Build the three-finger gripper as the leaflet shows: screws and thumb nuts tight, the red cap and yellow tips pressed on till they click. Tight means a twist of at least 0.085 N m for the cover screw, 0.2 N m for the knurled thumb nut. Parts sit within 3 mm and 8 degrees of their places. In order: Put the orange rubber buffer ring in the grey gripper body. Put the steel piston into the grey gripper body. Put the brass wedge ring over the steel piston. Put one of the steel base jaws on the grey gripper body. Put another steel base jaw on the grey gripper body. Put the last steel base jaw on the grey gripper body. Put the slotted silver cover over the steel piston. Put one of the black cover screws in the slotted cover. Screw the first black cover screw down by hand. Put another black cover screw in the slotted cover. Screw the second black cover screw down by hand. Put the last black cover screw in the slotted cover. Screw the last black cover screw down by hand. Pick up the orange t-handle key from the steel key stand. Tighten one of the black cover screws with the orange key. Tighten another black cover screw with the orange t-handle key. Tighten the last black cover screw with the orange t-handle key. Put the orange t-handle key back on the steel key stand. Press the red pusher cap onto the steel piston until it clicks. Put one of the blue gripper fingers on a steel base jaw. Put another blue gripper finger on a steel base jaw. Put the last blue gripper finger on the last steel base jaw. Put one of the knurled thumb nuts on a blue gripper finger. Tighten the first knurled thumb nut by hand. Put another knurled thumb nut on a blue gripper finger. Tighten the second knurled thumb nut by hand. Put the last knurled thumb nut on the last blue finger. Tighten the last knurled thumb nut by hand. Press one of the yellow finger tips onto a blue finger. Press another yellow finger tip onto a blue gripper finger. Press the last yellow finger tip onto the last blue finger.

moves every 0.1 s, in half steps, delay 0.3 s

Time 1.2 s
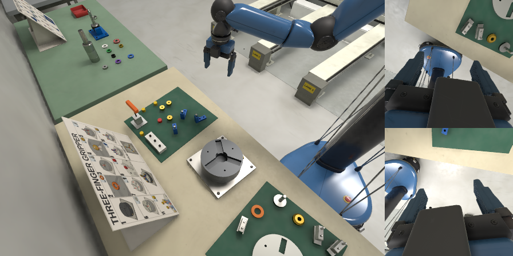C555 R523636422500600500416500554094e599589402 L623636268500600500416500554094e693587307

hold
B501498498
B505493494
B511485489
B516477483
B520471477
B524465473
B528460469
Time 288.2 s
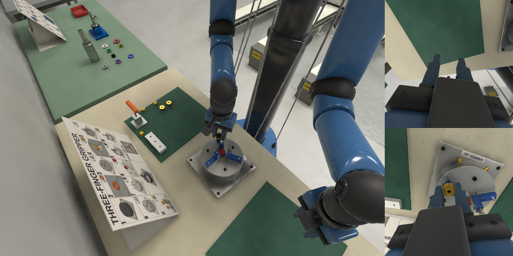C555 R520660357501600500586499450025e525602437 L564637276500600500474500596035e589598350

R500500500502608501500
R500500500500610500500
R500500500500610500500
R500500500500608500500
R500500500500608500500
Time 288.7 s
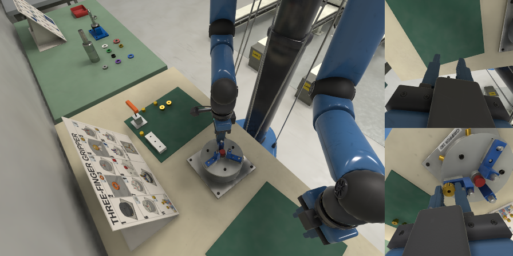C555 R520660357500600500501500400025e525602437 L564637276500600500474500596035e589598350

R500500500500608500500
R500500500501608498500
R500500500501608498500
R500500500500608500500
R500500500500608500500
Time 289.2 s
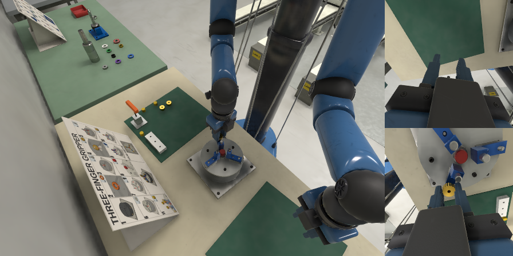C555 R520661357499600499414499449025e525602437 L564637276500600500474500596035e589598350

R500498500500608500500
R500498500500610500500
R500498500500610500500
R500498500500608500500
R500498500500608500500
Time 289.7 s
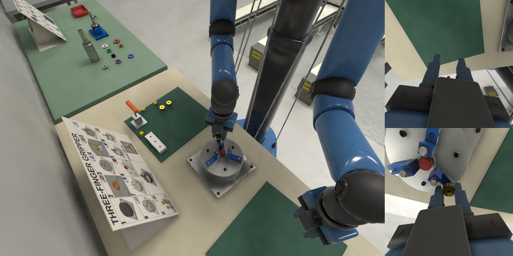C555 R520661357500600500418499558025e525602437 L564637276500600500474500596035e589598350

R500498500500608500500
R500498500500608500500
R500498500500608500500
R500498500500610500500
R499498502500610500500
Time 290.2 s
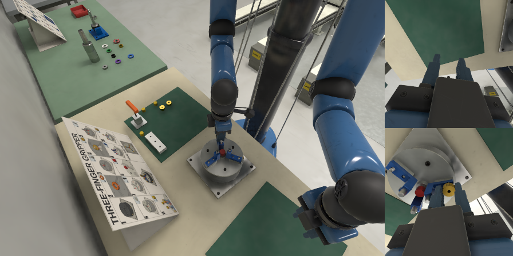C555 R520661357500600501508499600025e525602436 L564637276500600500474500596035e589598350

R499498502499608502500
R500498500499608502500
R500498500500600500500
R500498500500562500500
R500498500500522500500
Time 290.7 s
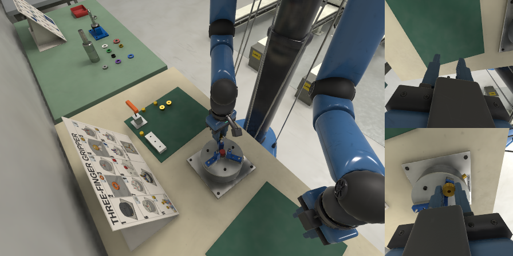C555 R520661357500600500585499552025e525602436 L564637276500600500474500596035e589598350

hold
hold
R500498500500500500514
R500498500500500500505
hold
hold
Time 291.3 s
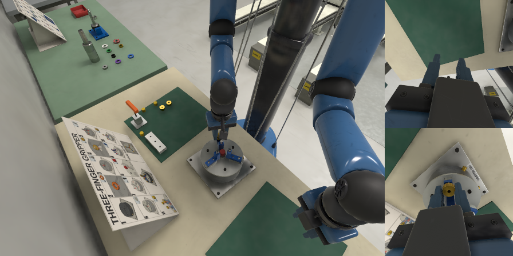C555 R520661357501600500599499516025e525602436 L564637276500600500474500596035e589598350

hold
hold
R499500502500492500500
R499500502500456500500
R500500500500416500500
